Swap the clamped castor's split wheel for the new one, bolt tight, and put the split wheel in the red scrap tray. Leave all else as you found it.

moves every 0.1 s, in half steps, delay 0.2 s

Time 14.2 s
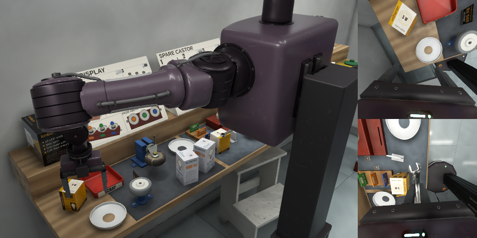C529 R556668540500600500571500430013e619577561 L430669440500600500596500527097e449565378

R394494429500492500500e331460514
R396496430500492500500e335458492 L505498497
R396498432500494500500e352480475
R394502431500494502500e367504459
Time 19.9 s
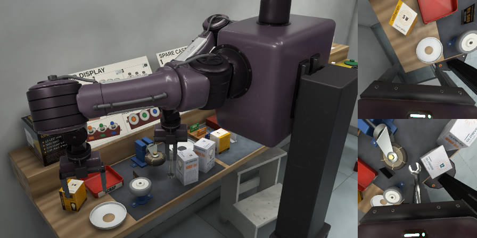C529 R503669490499600500600501491013e543568544 L430669440501600500596499527097e449565378

R617500563500530498500e598498569
R612506568500532500500e613496564 Le500502502
R610514571500532500500
R609520575500530498500
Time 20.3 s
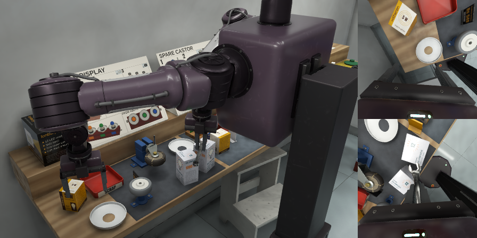C529 R526668502500600500596500471013e565567559 L430669440501600500596499527097e449565378

R604524579500530498500
R600532580500528500500
R594540581500528502500e676526490
R585552585500528500500e657532472
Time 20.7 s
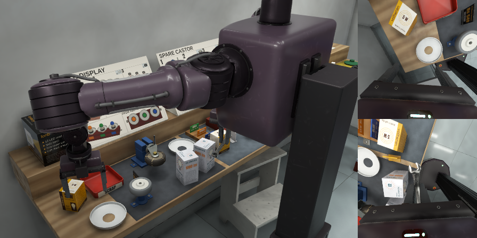C529 R549673518500600500586500450013e598569565 L430669440501600500596499527097e449565377

R577564586500526498500e621528466
R557578583502522500500
R540586576502516500500
R519576558502510500500
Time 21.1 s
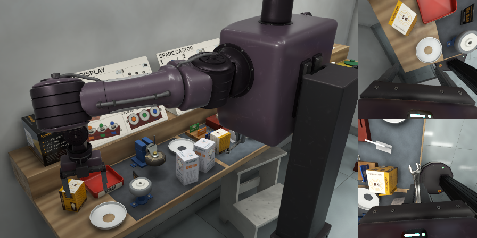C529 R568689539500600500573500432013e625575559 L430669440501600500596500527097e449565378

R502560537500506500500
R499540516
R500522502
R501508496502500502500
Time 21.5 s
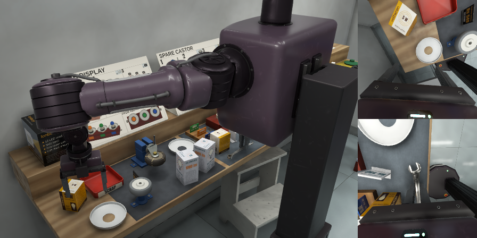C529 R570702548501600500570499428013e621579560 L430669441501600500596500527097e449565378

R502500498
hold
hold
hold
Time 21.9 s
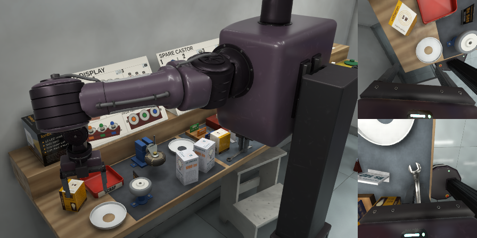C529 R570704548500600501570500428013e621580560 L430669440500600500596500527097e449565377

hold
R500498498
R500498498
hold
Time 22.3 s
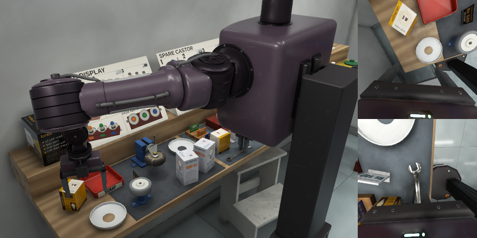C529 R570704548500600501570500428013e621580560 L430669440501600500596500527097e449565378

R500498500
hold
hold
R502498498500500500517
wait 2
